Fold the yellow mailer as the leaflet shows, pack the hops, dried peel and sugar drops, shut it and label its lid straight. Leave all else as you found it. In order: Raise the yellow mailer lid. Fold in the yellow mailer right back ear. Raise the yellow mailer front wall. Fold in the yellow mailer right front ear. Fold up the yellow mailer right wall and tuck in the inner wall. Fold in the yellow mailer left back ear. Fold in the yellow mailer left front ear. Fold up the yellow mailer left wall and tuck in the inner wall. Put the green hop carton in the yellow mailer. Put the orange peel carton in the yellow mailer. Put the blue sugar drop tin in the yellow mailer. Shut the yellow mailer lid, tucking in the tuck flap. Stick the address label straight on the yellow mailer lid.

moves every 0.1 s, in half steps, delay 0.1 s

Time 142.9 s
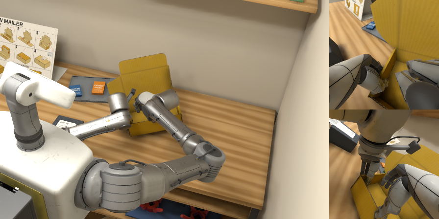C541 R495801585499596528429480568063t510496633i525575636m506576635r489576632e548752476 L480818586555582516574461446012t519451630i522418636m505428635r489440629e397789524

Rt508548494i500515500r500513500 Lt501481490m501514496
Rm500512500r500512500 Lt501482491
Rt505528494i500504500 Lt501481490
Rt505527495 Lt501481490
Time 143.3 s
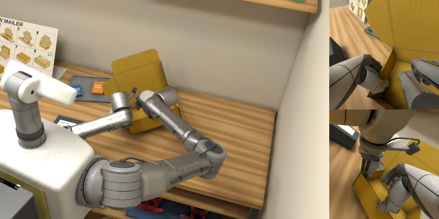C541 R497800586502597526429484568058t513515633i525590636m507589635r489589632e549751477 L479818588551584518578463449009t519451631i523420636m506431635r489440629e399789525

R484512500t504525496 Lt501481490
Rt504523497 Lt501482491
Rt504522497 Lt501482491
Rt504521498 Lt501481490
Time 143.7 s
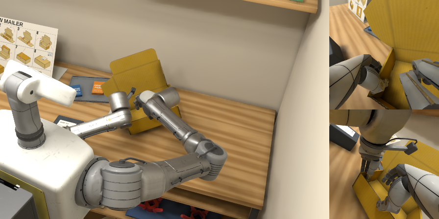C541 R497800585501596527429482568058t513516633i525590635m507590635r489590632e550751476 L479818588553583518577462448009t519451631i523419636m506431635r489440629e398789524

Rt504521498 Lt501481490
R488512496499502505500t502510500i500497500m500497500r500497500 Lt501481490
R495512477495508510500t501506500i500499500m500499500r500494500 Lt501481490
R505512462491514512500t501509500i500496500m500498500 Lt501481490
R517504455490516511500t500508500 L506502491t501481490
